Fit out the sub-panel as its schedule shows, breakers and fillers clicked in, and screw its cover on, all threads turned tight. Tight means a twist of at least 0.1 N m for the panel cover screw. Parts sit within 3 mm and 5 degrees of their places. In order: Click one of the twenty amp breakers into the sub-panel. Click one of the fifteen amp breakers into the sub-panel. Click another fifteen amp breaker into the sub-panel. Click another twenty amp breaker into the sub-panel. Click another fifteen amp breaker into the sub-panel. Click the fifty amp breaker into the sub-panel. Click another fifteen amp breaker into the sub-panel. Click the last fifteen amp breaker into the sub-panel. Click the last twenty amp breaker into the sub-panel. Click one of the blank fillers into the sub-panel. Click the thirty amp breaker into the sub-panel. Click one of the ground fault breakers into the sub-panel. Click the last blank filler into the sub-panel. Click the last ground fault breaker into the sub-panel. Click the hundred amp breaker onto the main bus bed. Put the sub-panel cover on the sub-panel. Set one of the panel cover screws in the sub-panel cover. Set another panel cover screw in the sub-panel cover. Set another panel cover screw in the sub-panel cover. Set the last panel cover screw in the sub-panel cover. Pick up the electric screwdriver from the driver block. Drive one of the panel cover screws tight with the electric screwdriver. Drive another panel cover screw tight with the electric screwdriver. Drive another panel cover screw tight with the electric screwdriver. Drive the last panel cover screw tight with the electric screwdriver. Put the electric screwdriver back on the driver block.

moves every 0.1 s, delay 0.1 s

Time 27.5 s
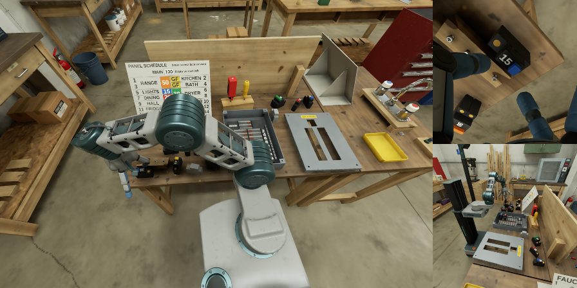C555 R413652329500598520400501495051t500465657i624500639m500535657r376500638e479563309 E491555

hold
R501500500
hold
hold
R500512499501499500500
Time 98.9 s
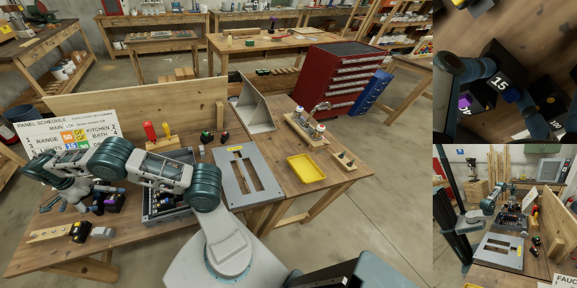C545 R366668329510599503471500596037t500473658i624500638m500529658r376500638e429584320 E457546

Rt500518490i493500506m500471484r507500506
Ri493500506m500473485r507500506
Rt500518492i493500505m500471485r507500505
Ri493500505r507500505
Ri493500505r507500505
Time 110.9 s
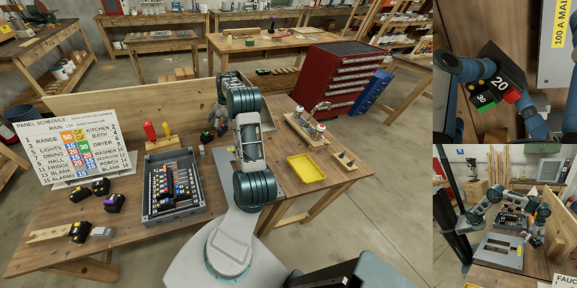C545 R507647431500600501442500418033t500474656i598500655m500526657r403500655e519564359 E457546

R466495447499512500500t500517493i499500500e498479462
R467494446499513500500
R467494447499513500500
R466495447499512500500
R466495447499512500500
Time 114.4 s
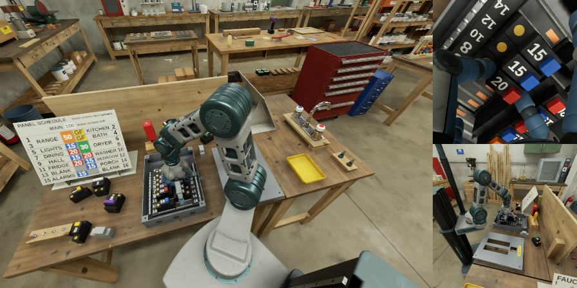C545 R455663349499600500404499473033t500473656i598500655m500526656r402500655e503549327 E457546

hold
R500516501499500500500i499500500r501500500
hold
hold
R500505501
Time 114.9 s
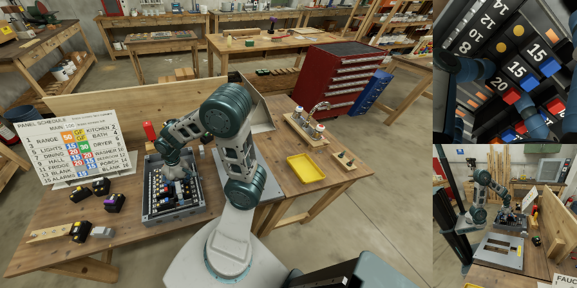C545 R455663350498600500404498474032t500473655i597500656m500525655r402500655e503549327 E457546

R500497501
R500495501
hold
R500495501
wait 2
R499498500t500517492m500474486
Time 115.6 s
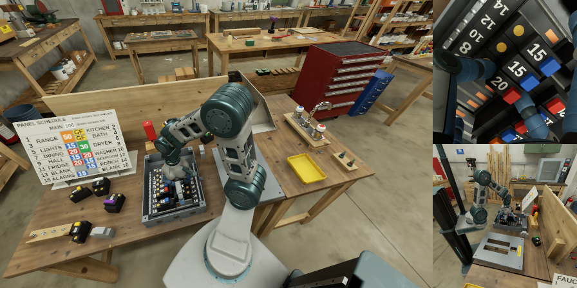C545 R456662349499600499404499473033t500474655i597500655m500525656r403500655e505549326 E457546

R499500500t500499500m500499500
Rt500498500m500502500
R499498500t500496500m500504500
R499488500
R499475500i502500499m500504500r498500499
R501466501500499500500t500499500i503500498m500504500r497500498
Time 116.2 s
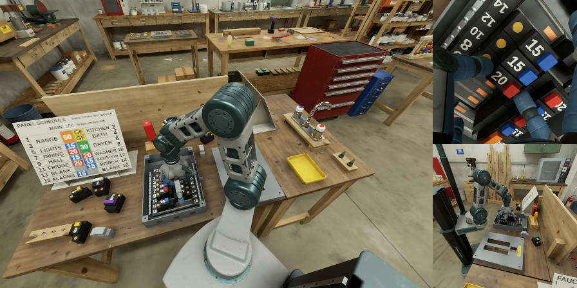C545 R455659349498600499404498473041t500469655i597500655m500529656r403500655e506549325 E457546

R503464505500495500500t500499501i514500493m500504501r486500493
R508475520501484500500t500498502i517500490m500504501r483500490
R513490536502473500500t500497502i514500491r486500491
R517500545502468500500i513500491r488500491
R518502546502466500500i509500493r490500492
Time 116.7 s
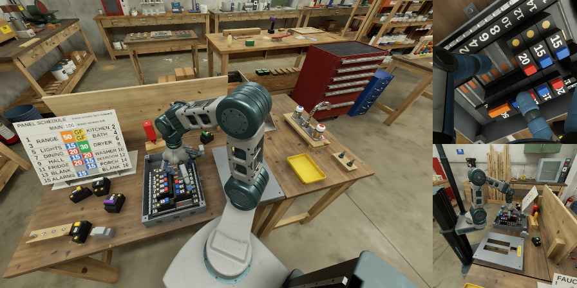C545 R458647357498600501412498453048t500466657i613500647m500534657r387500647e513547323 E457546

R518502546502465501500t500499500i507500494m500501500r492500494
R518502546502465502500r496500497
R517502547502466502500i502500498r498500498
R517502546503466502500
R517503546502466503500
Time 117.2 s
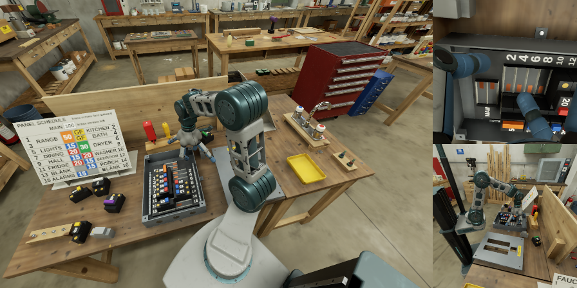C545 R468648384494600501462499408051t500465658i623500639m500535657r377500639e512550332 E457546

R517503546502466503500
R517506545501467502500
R515510540501470502500
R510517527501480502500e503517523
R505521513501490501500
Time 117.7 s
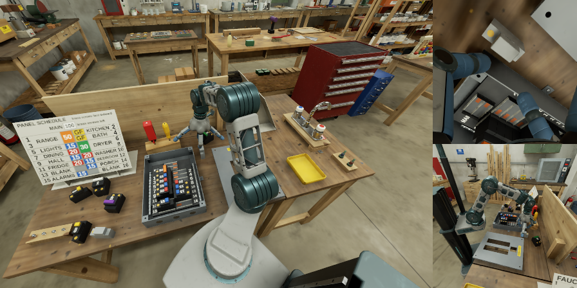C545 R477651406490599497518499402051t500465658i624500639m500535657r376500638e513557347 E457546

R502515504
R499506501501499500500
hold
hold
R500500499
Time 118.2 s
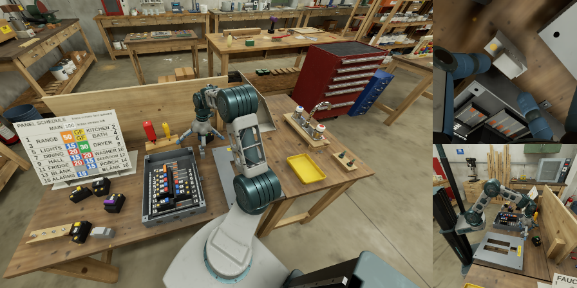C545 R477656408490599498524500403051t500465658i624500639m500535657r376500638e513561352 E457546

hold
R500506500
R500518500
R501526499
R501526499
R500518500
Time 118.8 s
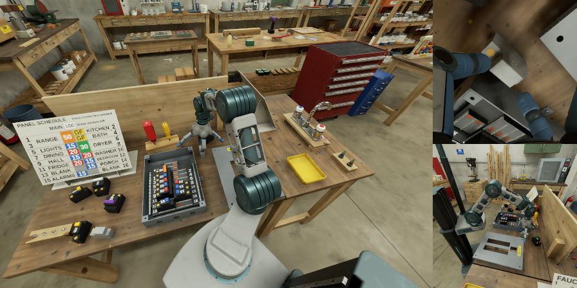C545 R477663408490599497524500403051t500465658i624500639m500535657r376500638e512562353 E457546

R500509500
hold
hold
hold
Rt500506500m500495500
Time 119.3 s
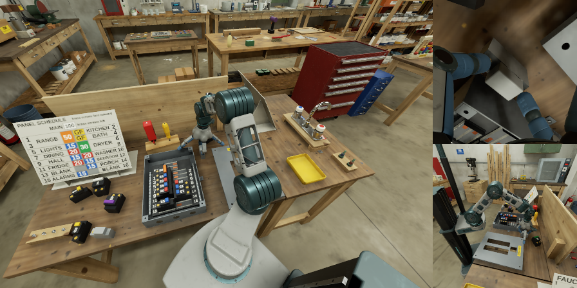C545 R477668408490599498524500403051t500465657i624500639m500535657r376500638e511564355 E457546

Rt500512500m500489500
Rm500489500
Rt500504498m500493498r501500501
Rt500508495i497500503m500484492r503500503
Rt500516491i494500505m500474486r505500505
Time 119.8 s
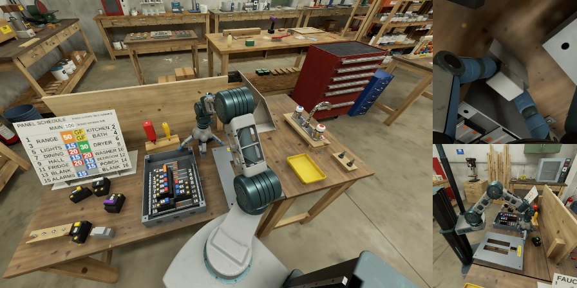C545 R478668408490599498524500403036t500473657i624500639m500528658r377500638e511564355 E457546

Rt500518491i493500506m500474486r507500505
Rt500518491i493500505m500473486r507500505
Rt500518492i493500505r507500505
Ri493500505r507500505
Ri493500505r507500505
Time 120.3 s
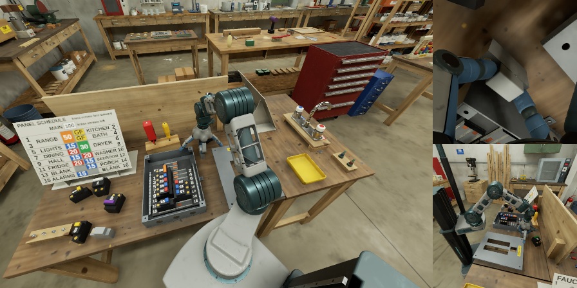C545 R477668408490599498524500403033t500474656i614500647m500527657r386500646e511564355 E457546

Ri493500505r507500505
R500497500i493500504r507500504
R500485499i494500503r507500504
R499470497501500501500i496500502r508500504
R499456491504500502500i495500503r507500504
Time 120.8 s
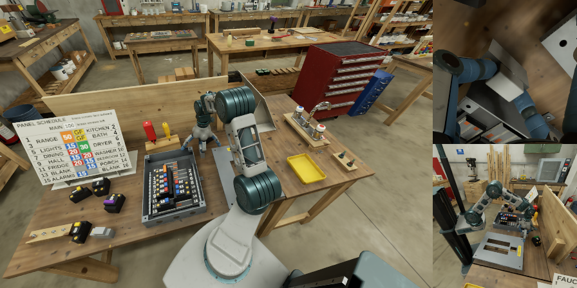C545 R477664408490599498524500403033t500474656i603500653m500527657r396500653e512563354 E457546

R498449483508499504500i495500503
R497455467514498507500
R497467453519498510500i499500500
R499474444516503510500
R502475443509508509500
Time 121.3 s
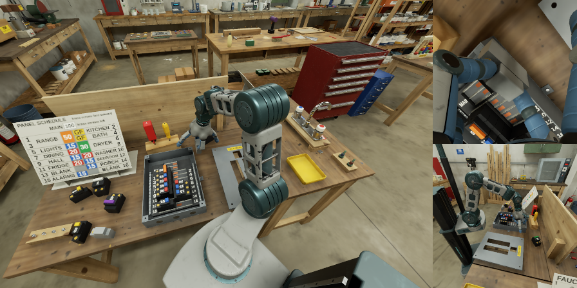C545 R476642393478595521524526406033t500474656i599500656m500527657r402500656e523549329 E457546

R504474445501513508500i498500500m500473485
R507471447495516507500
R509468448490519507500
R509467450487522507500
R508469450485525508500e532506473
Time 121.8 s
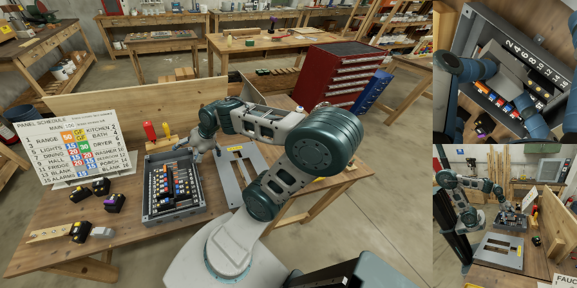C545 R479627364471592526493525403033t500474656i597500655m500527656r402500656e544547300 E457546

R506472450485528508500e531506479
R500480453486530506500e529507496
R492491458488531504500e523506517
R483505466489532501500e503498534
R478516472490533497500e478490537
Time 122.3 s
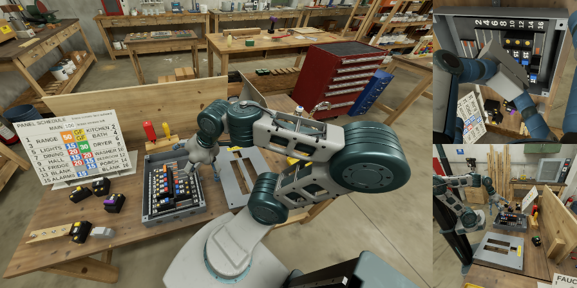C545 R479617340472594521442501418033t500474656i597500655m500527656r402500656e561551294 E457546

R471527479490533494500e454488536
R467536485490531492500e440490533
R468541491491528493500e437493525
R472541493491524494500
R482536495493516496500
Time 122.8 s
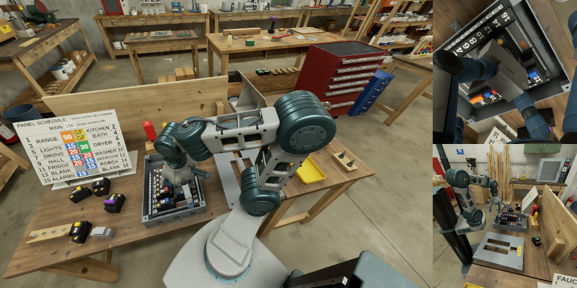C545 R464634331494599515408500462033t500474656i597500655m500527656r402500656e539547312 E457546

R490529497496509499500
R496517499498504500500
hold
hold
R500499501500500501500
